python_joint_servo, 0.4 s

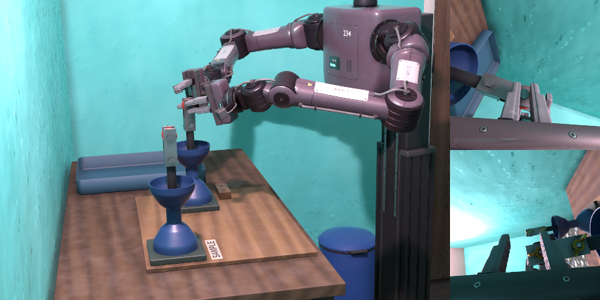R joints 78 50 -95 104 10 -13 -5, 649 -21 317, 75 66 -7, -12 3 -99, 40. L joints 52 47 -50 97 -29 6 -16, 645 52 301, 55 -81 -21, 25 -8 97, 12. Torso joints 778. Base. Camera 1333 1802 683, -39 -88 -26, -91 42 -3
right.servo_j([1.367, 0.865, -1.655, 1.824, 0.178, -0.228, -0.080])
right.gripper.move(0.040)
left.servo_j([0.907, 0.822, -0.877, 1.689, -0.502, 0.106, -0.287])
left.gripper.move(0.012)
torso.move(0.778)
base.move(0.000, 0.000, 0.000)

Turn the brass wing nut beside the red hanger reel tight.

right.servo_j([1.367, 0.908, -1.679, 1.964, 0.213, -0.318, -0.143])
right.gripper.move(0.042)
left.servo_j([0.905, 0.826, -0.874, 1.696, -0.501, 0.102, -0.283])
left.gripper.move(0.000)
torso.move(0.777)
